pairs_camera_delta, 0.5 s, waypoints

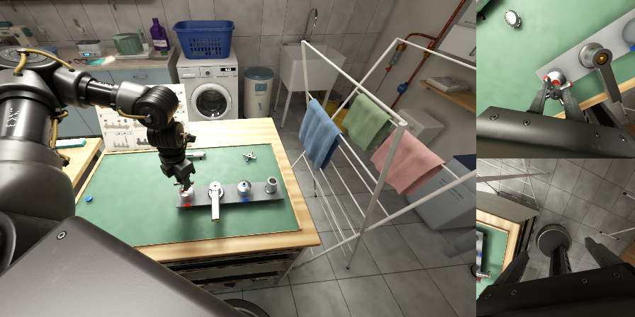R 394 184 273, 0 70 72, 64 55 -53, 110. L -187 81 633, 0 69 72, 77 46 -44, 31. Base. Camera 649, 0 -69 -72

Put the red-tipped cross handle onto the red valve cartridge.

L: position x=+0 y=+6 z=+6 grip=-31 | base forward=+0 left=+0 turn_left=+0.0
